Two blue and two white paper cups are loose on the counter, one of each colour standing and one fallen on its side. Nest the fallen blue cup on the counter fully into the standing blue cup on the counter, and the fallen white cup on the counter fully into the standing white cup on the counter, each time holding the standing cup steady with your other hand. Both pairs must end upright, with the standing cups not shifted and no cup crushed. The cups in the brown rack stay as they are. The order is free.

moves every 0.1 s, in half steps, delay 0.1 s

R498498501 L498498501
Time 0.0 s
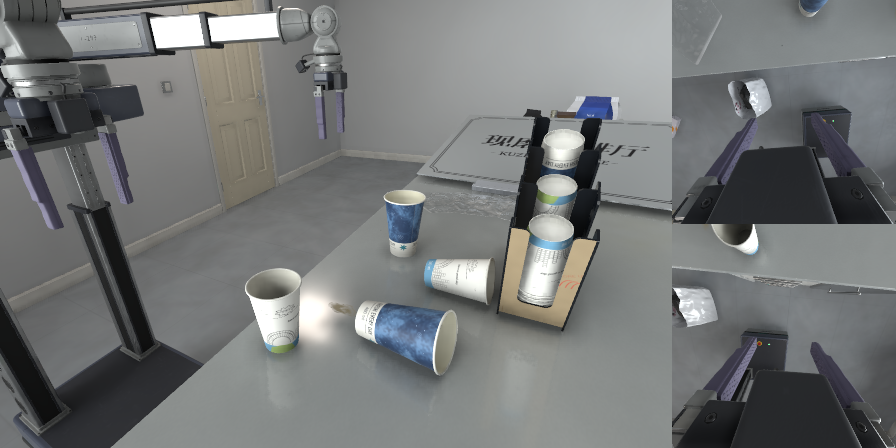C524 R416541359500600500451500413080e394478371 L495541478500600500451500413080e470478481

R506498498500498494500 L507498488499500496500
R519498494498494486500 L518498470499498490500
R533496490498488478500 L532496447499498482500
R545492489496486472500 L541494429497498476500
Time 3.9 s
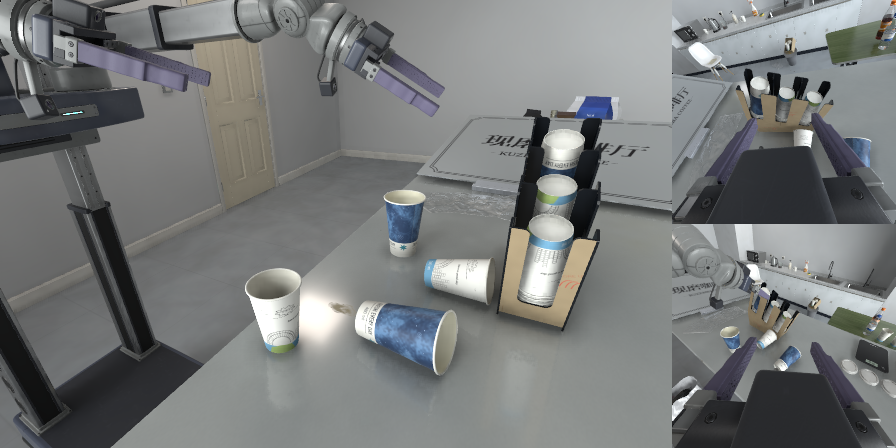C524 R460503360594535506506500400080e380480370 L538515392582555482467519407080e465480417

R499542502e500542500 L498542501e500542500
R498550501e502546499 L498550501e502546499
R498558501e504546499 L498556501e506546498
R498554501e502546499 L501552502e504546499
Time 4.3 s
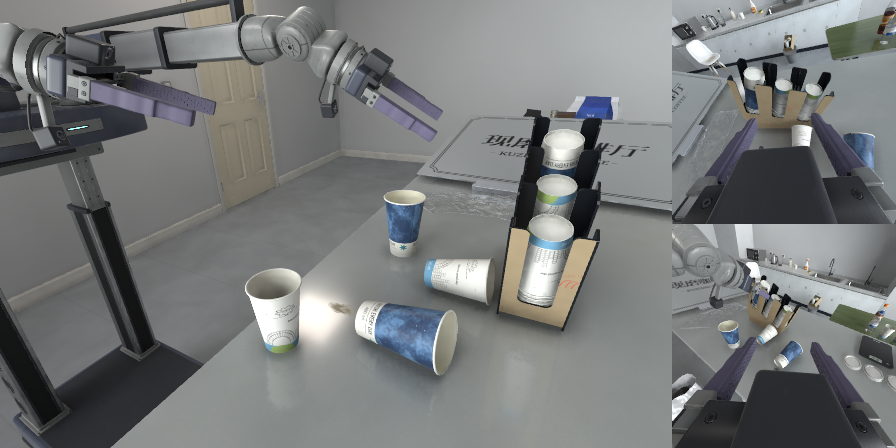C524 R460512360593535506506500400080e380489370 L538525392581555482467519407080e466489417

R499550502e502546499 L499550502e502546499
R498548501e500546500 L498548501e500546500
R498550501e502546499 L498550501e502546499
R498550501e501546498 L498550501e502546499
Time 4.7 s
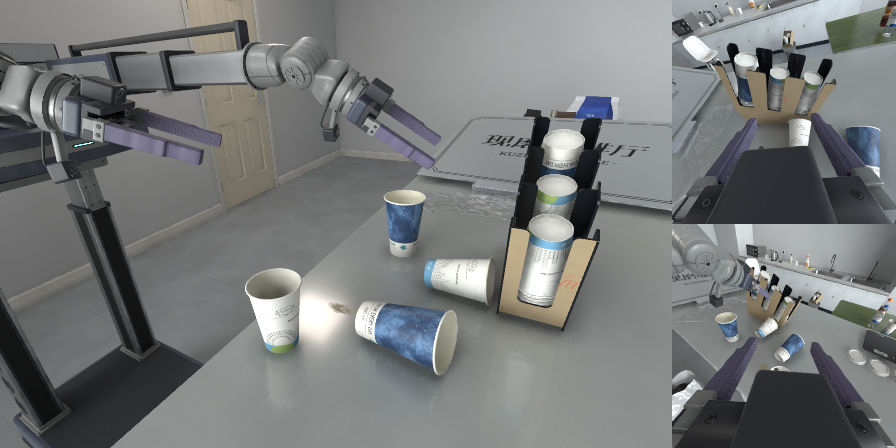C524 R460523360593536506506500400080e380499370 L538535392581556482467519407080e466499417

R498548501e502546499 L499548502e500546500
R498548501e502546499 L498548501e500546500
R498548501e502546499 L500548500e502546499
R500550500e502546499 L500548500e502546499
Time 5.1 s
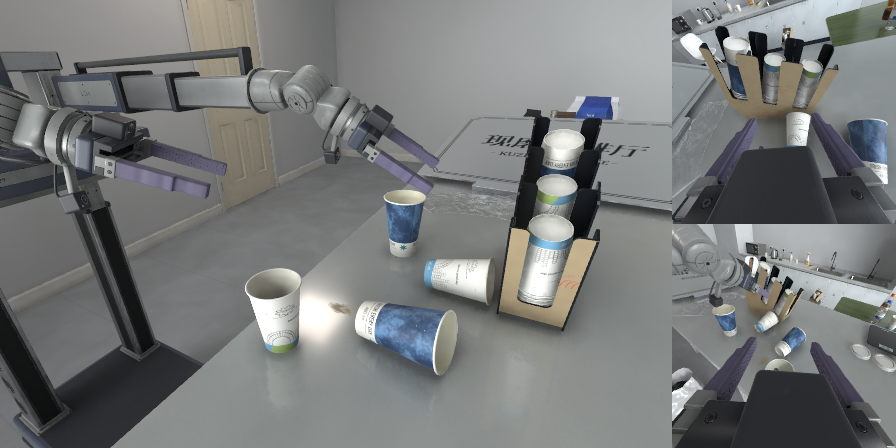C524 R460533360593536506506500400080e380509370 L538545392581556482467519407080e466509417

R500548500e502546499 L498548501e500546500
R499548502e502546499 L498548501e500546500
R499548502e500546500 L498548501e500546500
R498550501e502546499 L498550501e502546499
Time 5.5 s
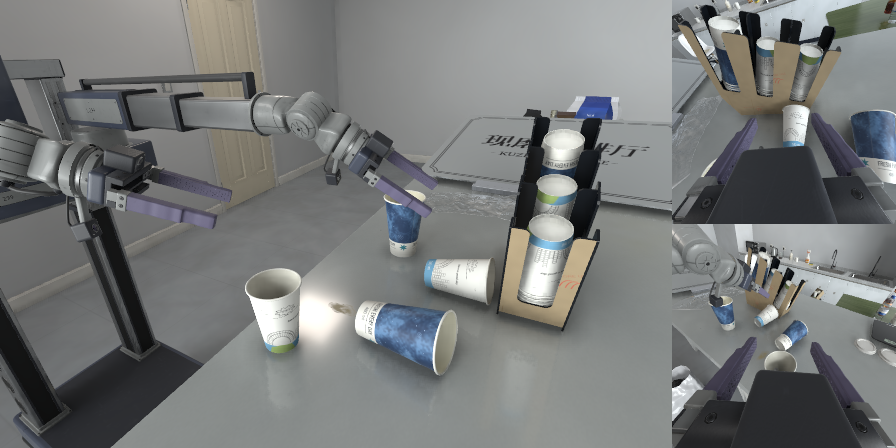C524 R460543360593536506506500400080e380519370 L538555392581556482467519407080e466519417

R498548501e501546498 L499548502e500546500
R498548501e500544500 L499548502e500544500
R498548501e502546499 L498546501e500546500
R500550500e502546499 L498548501e502546499
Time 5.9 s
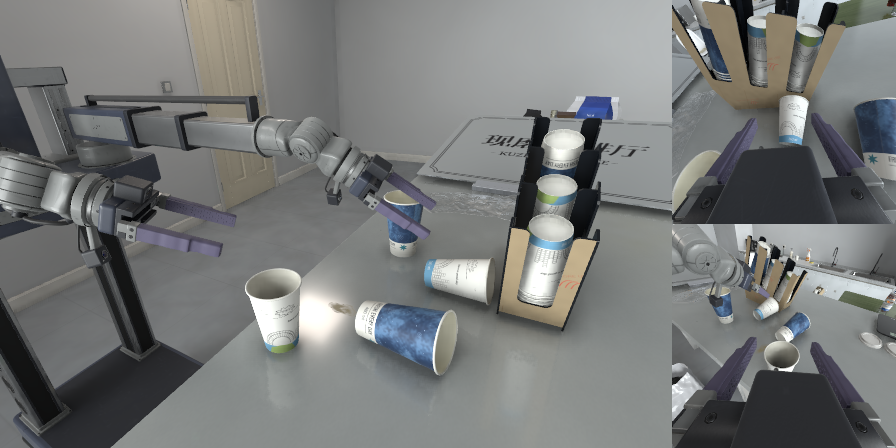C524 R460553360593536506506500400080e380529370 L538565392581556482467519407080e466529417

R500550500e502546499 L500550500e502546499
R498550501e502546499 L500550500e502546499
R499546502e500546500 L498546501e500546500
R499540502e498546501 L498540501e496546501
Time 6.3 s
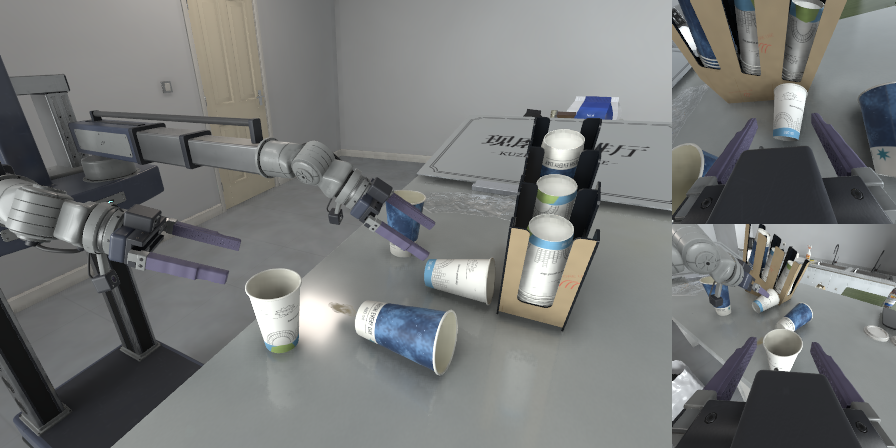C524 R460563360593536506506500400080e380539370 L538575392581556482467519407080e466539416

R498532501e498542499 L498532501e496542501
R498522501e498528499 L498520501e498528501
R498510501e499514498 L498508501e498514501
hold
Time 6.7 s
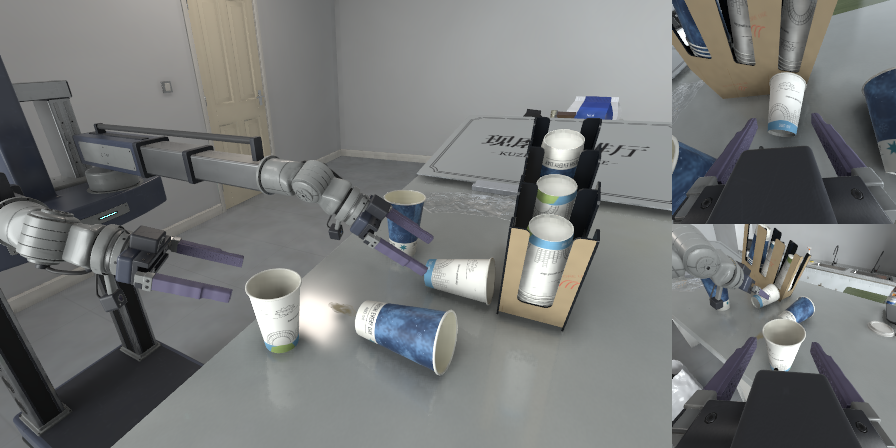C524 R460569360594535506506500400080e380547370 L538582392582554482467519407080e465547417

hold
L514506498499504504500
L532518495497508511500
L548528492495510518500
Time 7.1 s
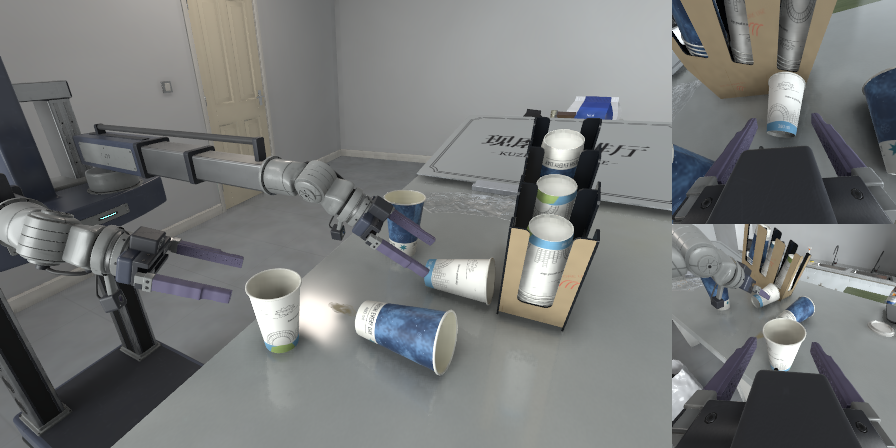C524 R460569360594535506506500400080e380547370 L541584391579557480464517408080e470547417

L552534491494514523500
L547534488495516525500
L536530489494514523500
L524524489496512520500
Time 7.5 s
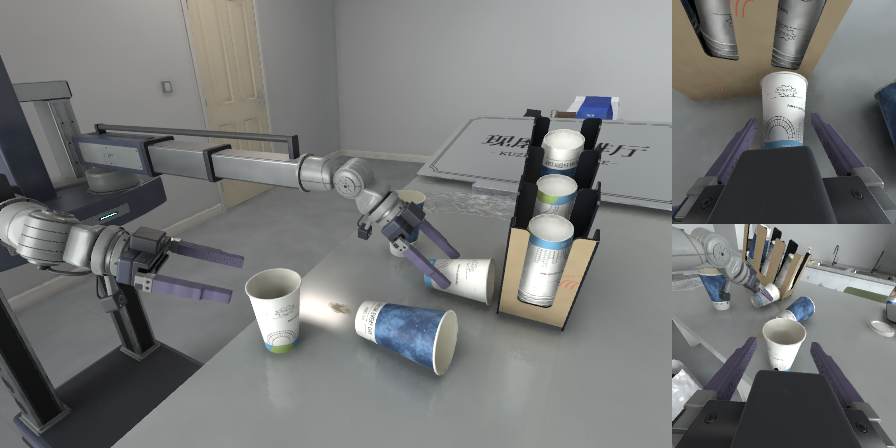C524 R460569360594535506506500400080e380547370 L550590389568567471454508411080e483547419

L517518493496510516500
L509512495497508511500
L505508496498506509500
hold
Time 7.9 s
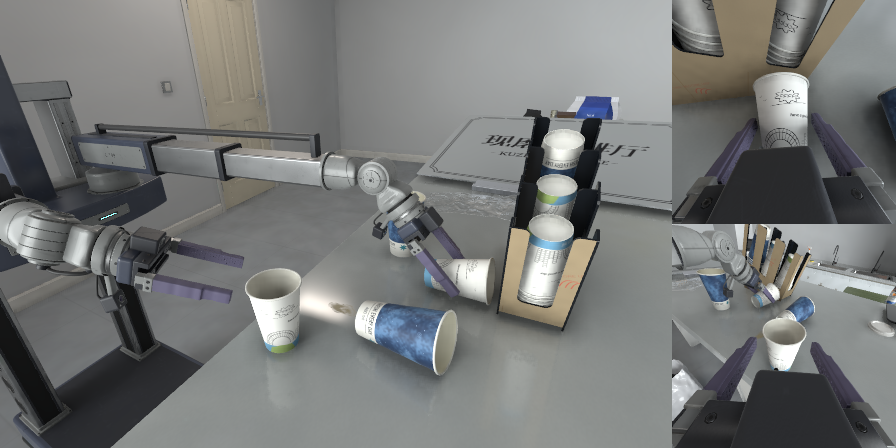C524 R460569360594535506506500400080e380547370 L553594387558574465448501415080e494547420

hold
hold
L498496501500500500497
hold
hold
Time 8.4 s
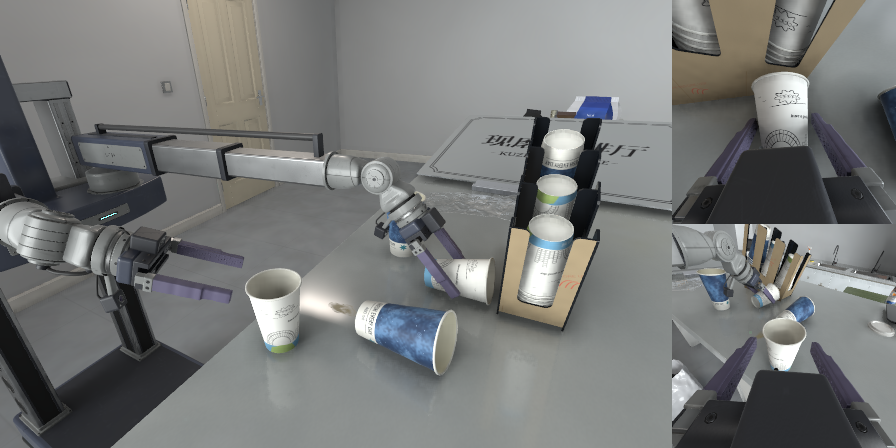C524 R460569360594535506506500400080e380547370 L553594387557574465447500415080e495547421

hold
L500498500500500500497
hold
L498496501500500500497
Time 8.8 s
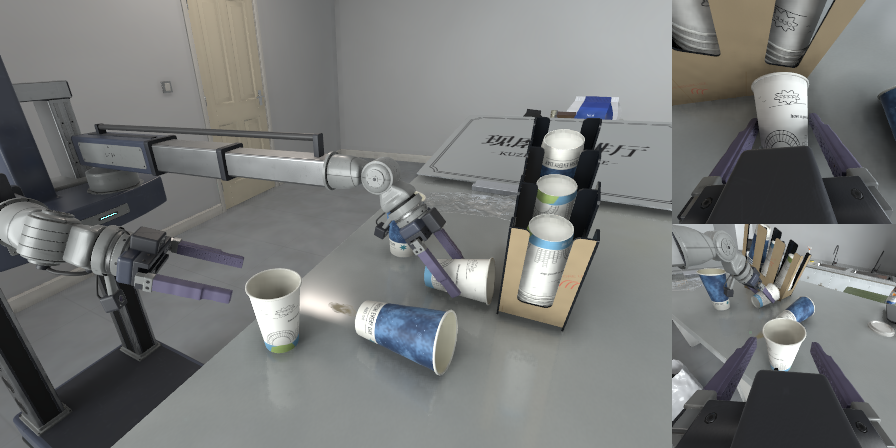C524 R460569360594535506506500400080e380547370 L553594387557575465447500415074e495547420

hold
L498496501500500500497
hold
L499498502500500500497
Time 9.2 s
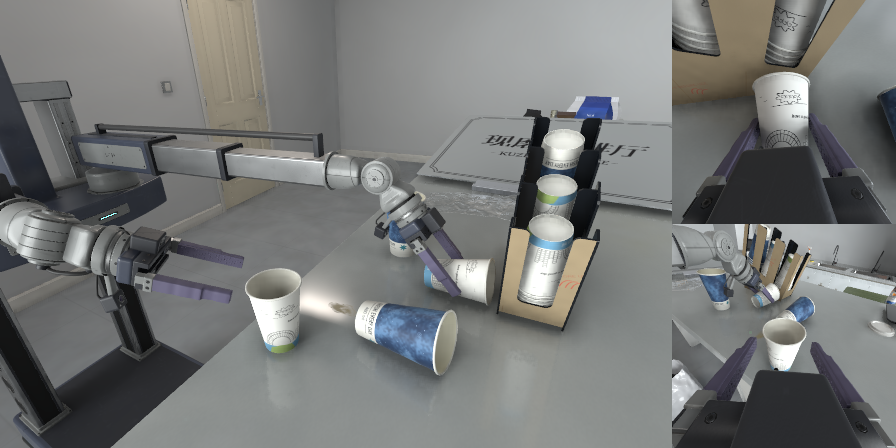C524 R460569360594535506506500400080e380547370 L553594387557574465447500415068e495547421

hold
hold
L500498500500500500497
hold
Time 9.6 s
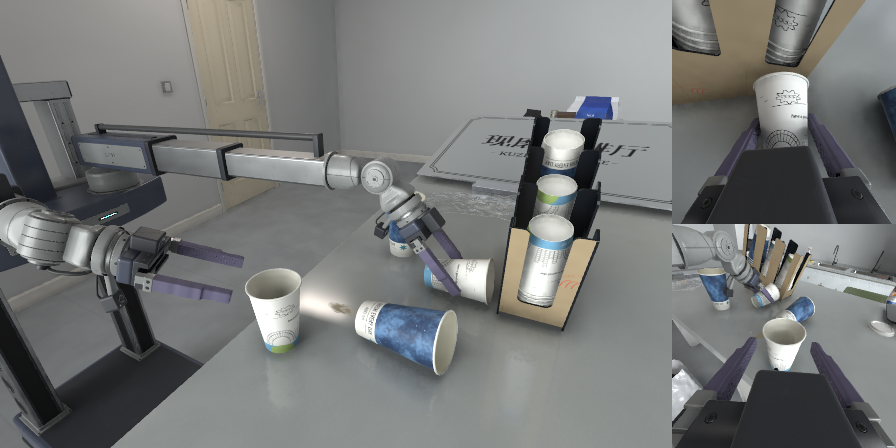C524 R460569360594535506506500400080e380547370 L553594387557575465447500415065e495547421

hold
L498496501500500500497
hold
L498496501500500500496
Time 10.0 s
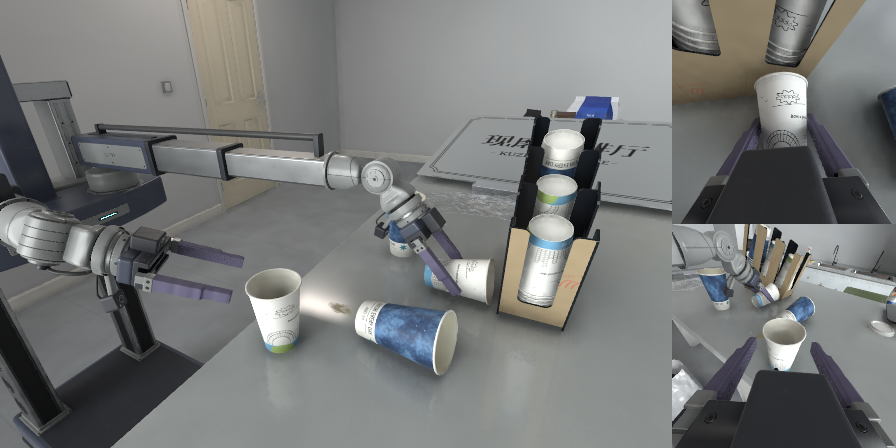C524 R460569360594535506506500400080e380547370 L553594387557574465447500415063e495547421

hold
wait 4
L498496501500500500503
hold
hold
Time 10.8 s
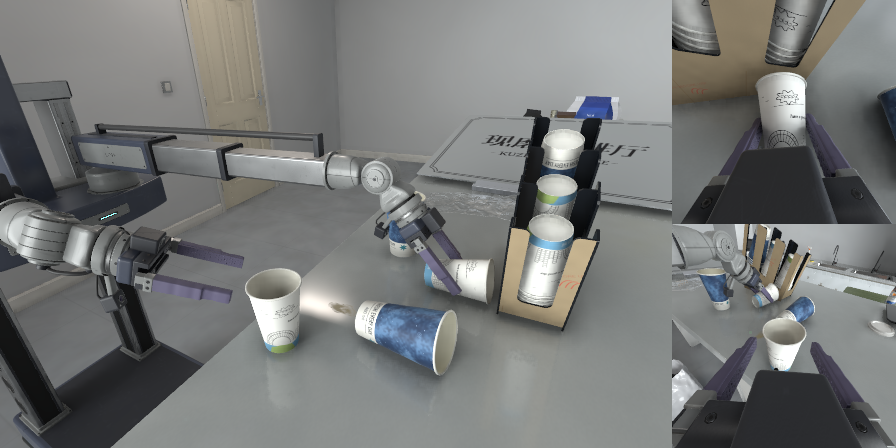C524 R460569360594535506506500400080e380547370 L553594387557574465447500415060e495547421

hold
hold
L498498501500500500497
hold
L498498501500500500508
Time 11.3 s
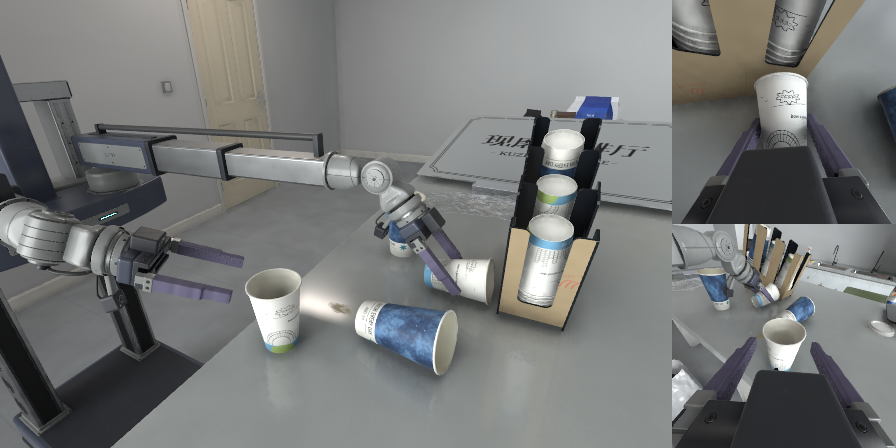C524 R460569360594535506506500400080e380547370 L553594387557574465447500415064e495547421

hold
hold
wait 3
R498492501 L500492500
R498480501e500482500 L500480500e500482500
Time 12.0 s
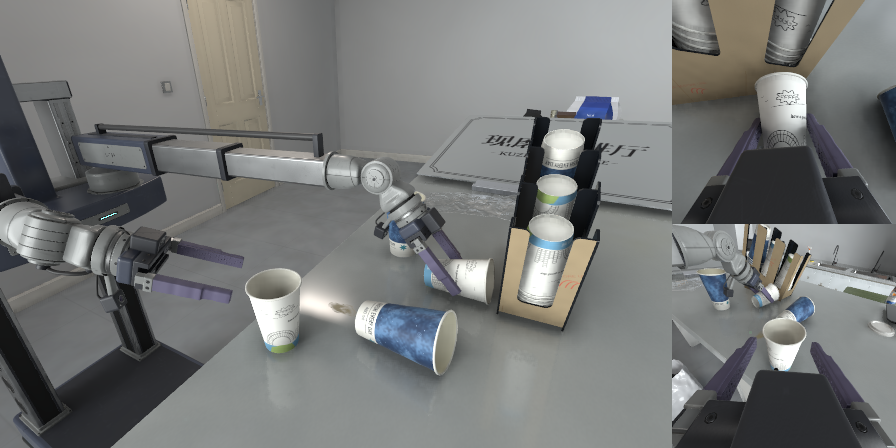C524 R460569360594535506506500400080e380547370 L553594387557575465447500415063e495547421

R498462501e500468500 L499462502e501468502
R498448501e500456500 L499446502e497456503
R498442501e498452501 L498440501e497452503
R498444501e500454500 L498444501e498454501
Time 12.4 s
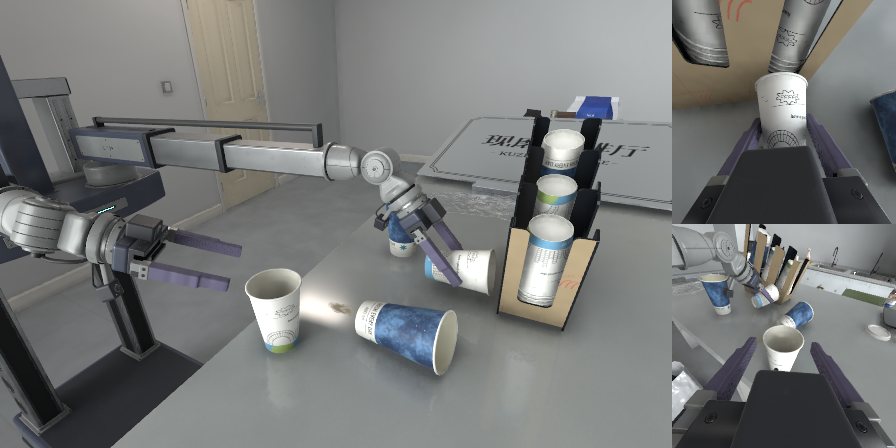C524 R460563360594534506506500400080e380541370 L553588387557574465447500415062e495541421

R498454501e502454499 L498454501e501454498
R498470501e502468499 L498470501e504468499
L500486500
hold
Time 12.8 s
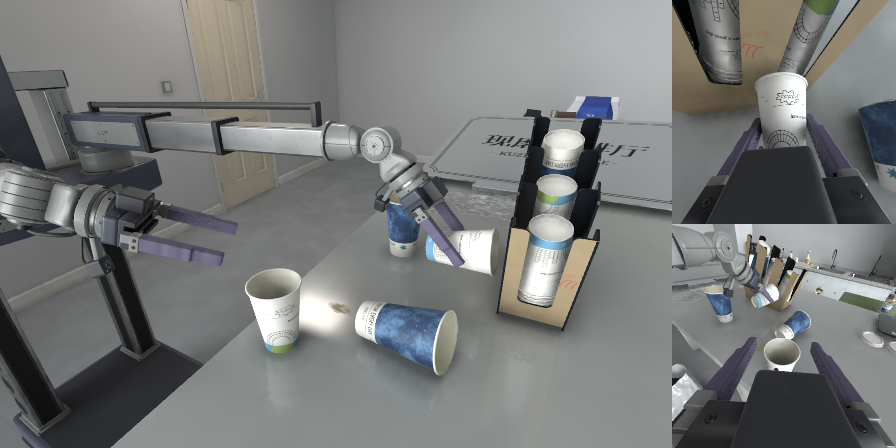C524 R460554360594534506506500400080e380532370 L553579387557575465447500415062e495532421

hold
hold
hold
L485510505506502507500
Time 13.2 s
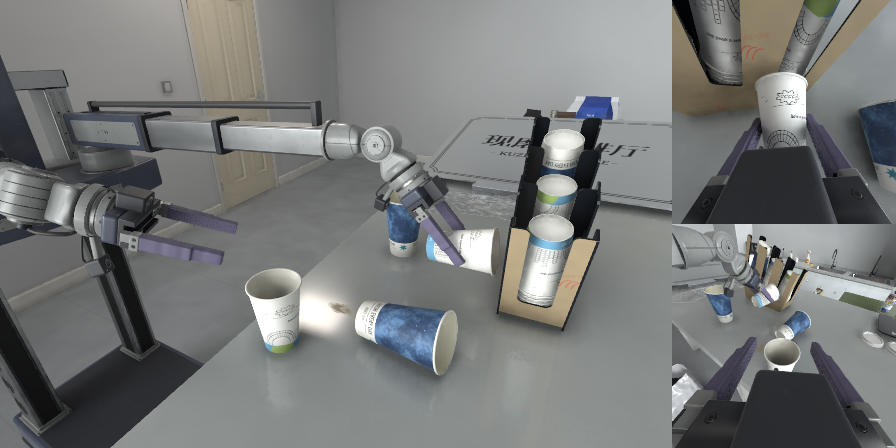C524 R460554360594534506506500400080e380532370 L553579387557574465447500415062e495532421

L471522509511506516500
L458532513517508522500
L449538517521510527500
L441538518521510529500
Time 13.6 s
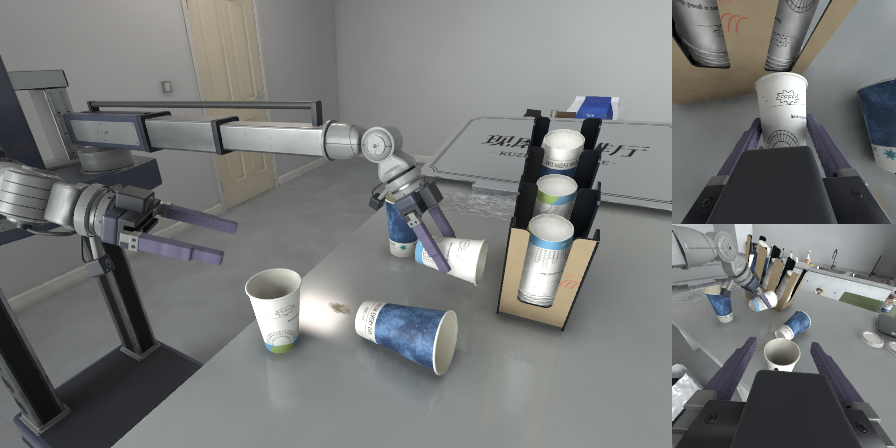C524 R460554360594534506506500400080e380532370 L546586390544585471443501418062e496532419

L441532518521510529500
L439528520523510529500
L440524522524510530500
L444518521521510527500
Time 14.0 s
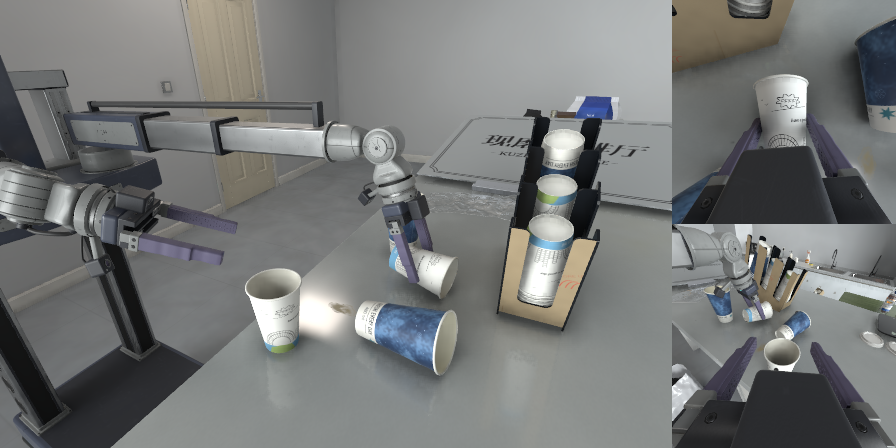C524 R460554360594534506506500400080e380532370 L535592393526595482437502422063e496532417

L451510519516508525500
L458506514512506519500
L470502511510504514500
L483500507
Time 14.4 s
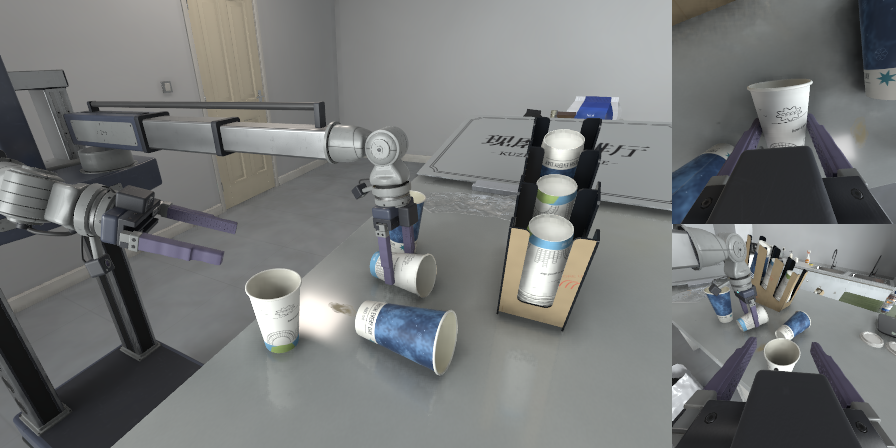C524 R460554360594534506506500400080e380532370 L525595397510599491433500426062e497532414

hold
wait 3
L500496500
R499488502e502490499 L498486501e502490499
R499472502e502472499 L498470501e502472499
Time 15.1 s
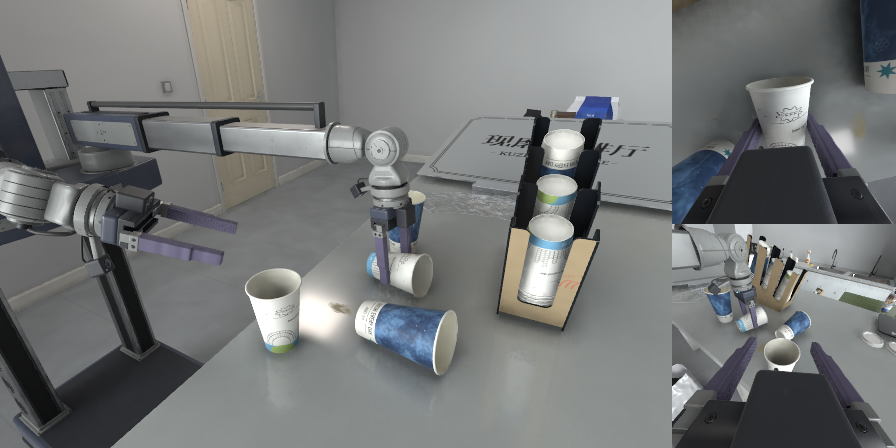C524 R460554360594534506506500400080e380532370 L524595397508599493433500426062e497532414

R498458501e500460500 L498456501e502460499
R498456501e500458500 L498456501e504458499
R498466501e500470500 L498466501e504470499
hold
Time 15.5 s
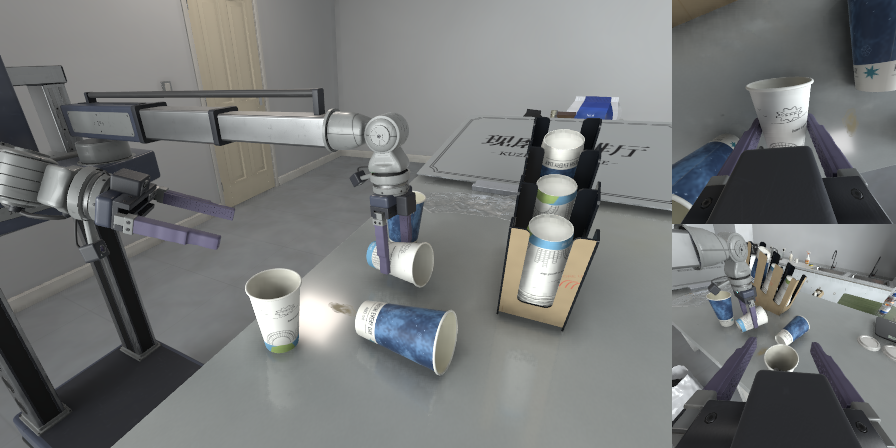C524 R460548360594535506506500400080e380526370 L524588397508599493433500426062e497526414

hold
hold
hold
hold
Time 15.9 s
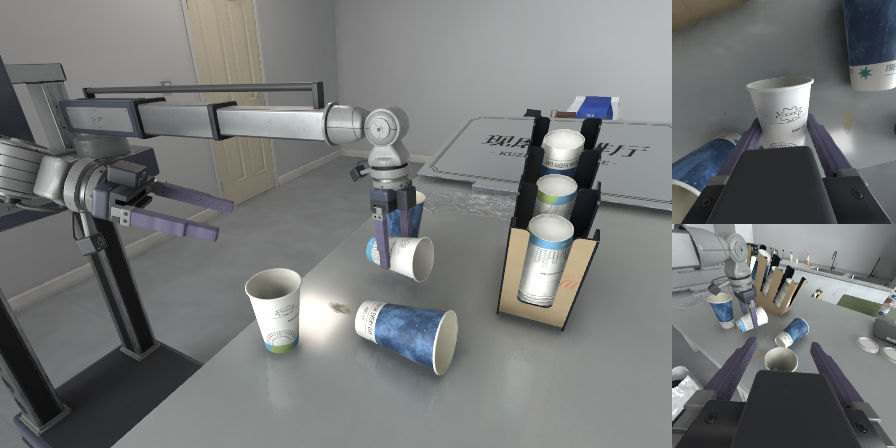C524 R460546360594535506506500400080e380524370 L524586397508599493433500426062e497524414

L494494487491504498500
L488492472482508495500
L478486461474512491500
L474480454469514488500
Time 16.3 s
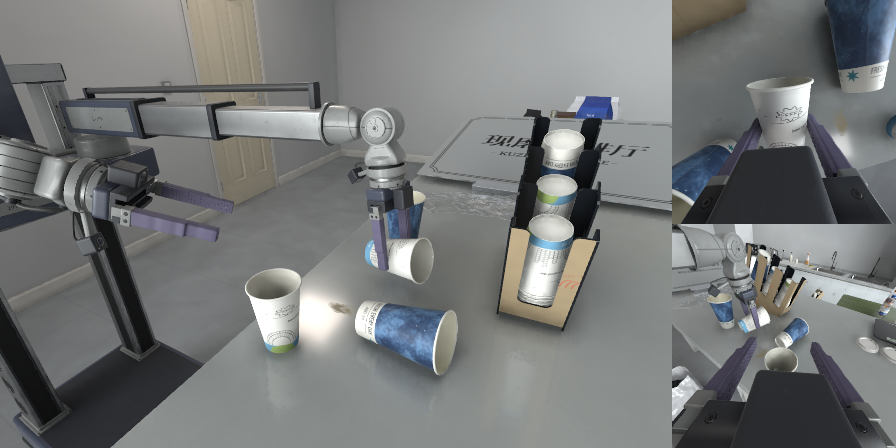C524 R460546360594534506506500400080e380524370 L522585392511598482429494430062e493524416

L472474450465514487500
L472468450465512487500
L471462452465512487500
L467458453464514486500
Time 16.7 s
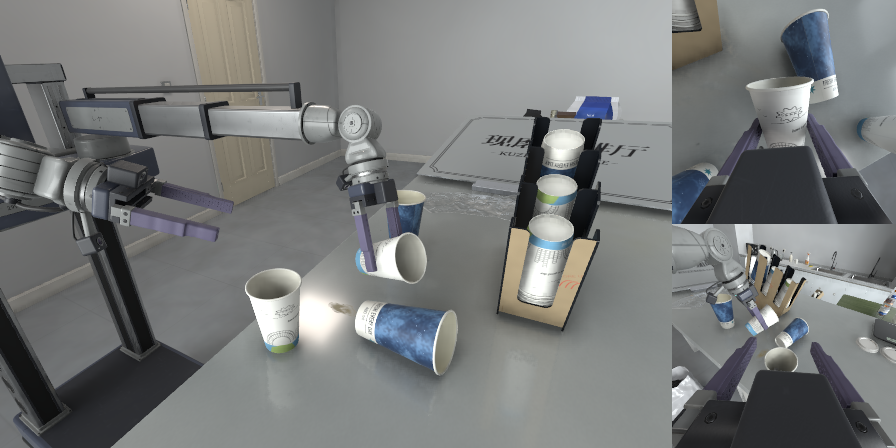C524 R460546360594534506506500400080e380524370 L517581383516590460423486438062e486524419

L466452456464514486500
L465448458464512486500
L465444460464512486500
L462440463464514486500
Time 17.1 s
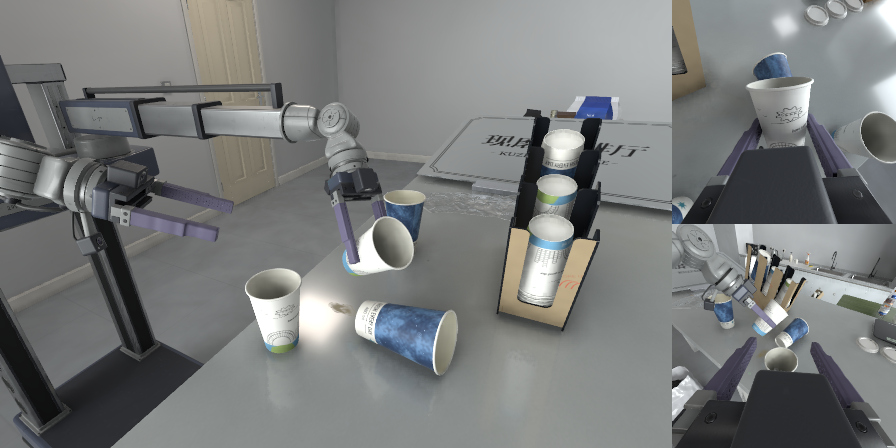C524 R460546360594534506506500400080e380524370 L510571374519575437416480450062e477524424

L461436468464514486500
L462432470464512486500
L460430472466510483500
L459426475466510483500
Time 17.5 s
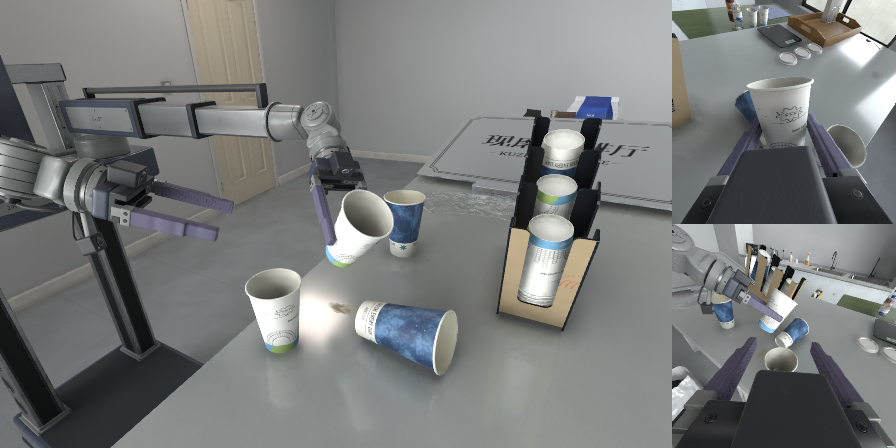C524 R460546360594534506506500400080e380524370 L501557366520552417409479465062e467524430

L458422479464510484500
L457420482464510484500
L456418484465510481500
L454418487465508481500
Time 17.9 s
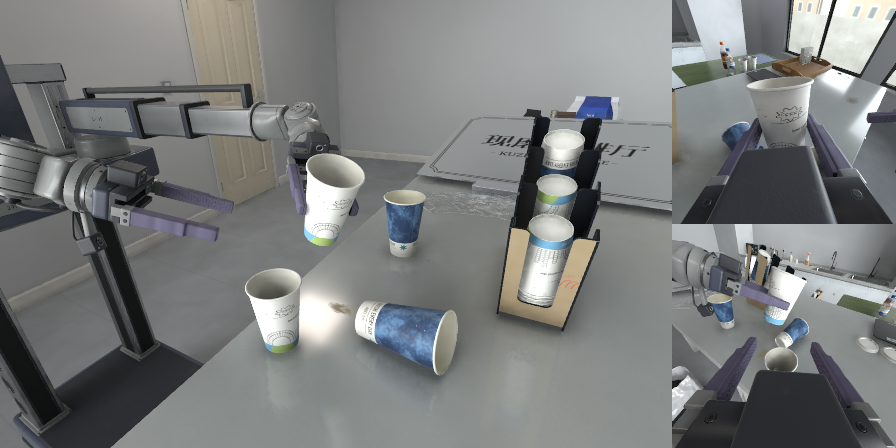C524 R460546360594534506506500400080e380524370 L492541362518527406404483476062e459524433

L451416490466508483500
L447414491464510484500
L446414493463510482500
L448416495465508481500
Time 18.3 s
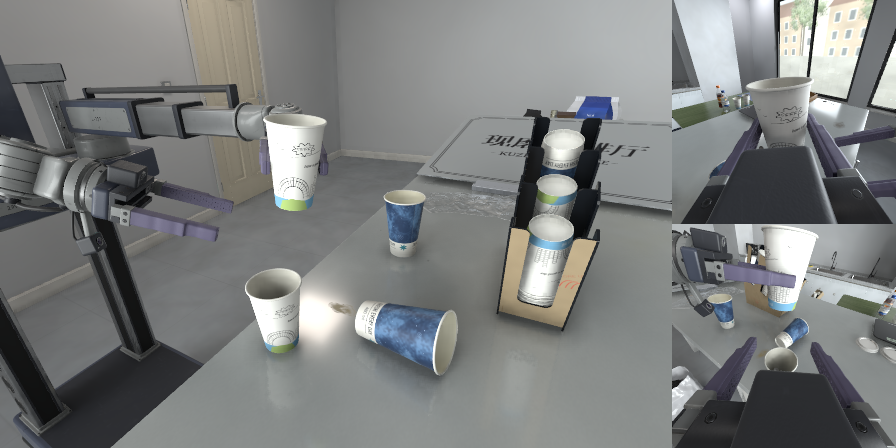C524 R460546360594534506506500400080e380524370 L482525360514501401401491486062e451524434

L451424498468508484500
L459432502471506486500
L468446503478504488500
L476460505483502493500
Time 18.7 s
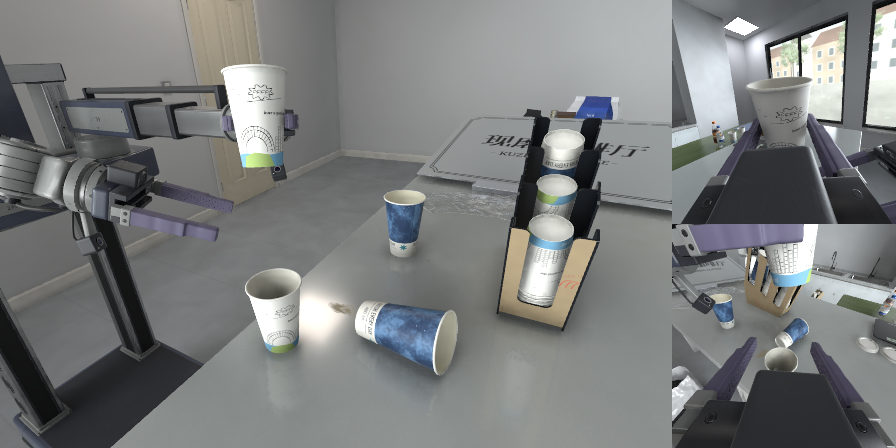C524 R460546360594534506506500400080e380524370 L474512360509480402400499491062e446524434

L486476502491502497500
hold
R500498500
hold
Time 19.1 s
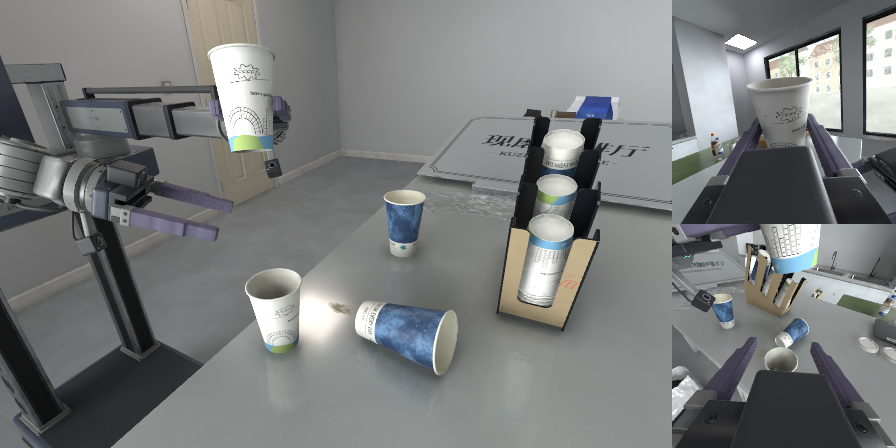C524 R460546360594534506506500400080e380524370 L472509360508476403400500491062e445524434

hold
R498504501 L499504502
R498514501e500516500 L499514502e500516500
R498528501e500530500 L500528500e500530500
R501540502e502540499 L500540500e500540500
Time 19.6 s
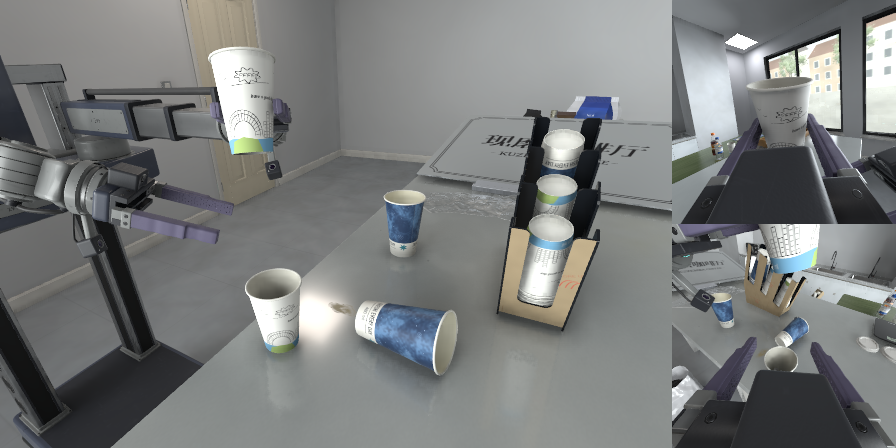C524 R459548360594535506506500400080e380527370 L472511360508476403400500491062e445527434

R501552502e502546499 L500550500e500546500
R500558500e504546499 L498558501e499546502
R498554501e502546499 L498552501e499546502
R498550501e500546500 L499550502e499546502
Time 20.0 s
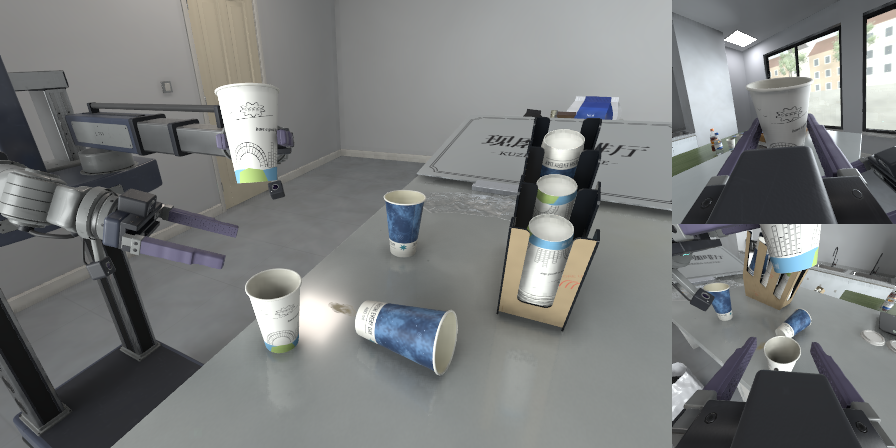C524 R460559360593536506506500400080e380537370 L472522360508478403400500491062e445537434

R498550501e500546500 L499550502e500546500
R500550500e502546499 L498548501e500546500
R500548500e500546500 L500546500e500546500
R498548501e500546500 L500548500e500546500
